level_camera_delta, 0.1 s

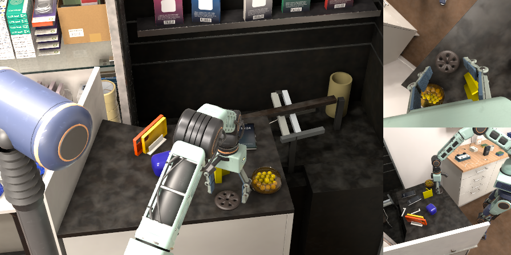R 59 1423 1273, 1 100 -1, -92 1 40, 94. Camera 1463, -2 67 74, 100 3 0

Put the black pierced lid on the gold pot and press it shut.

R500505500500500500500
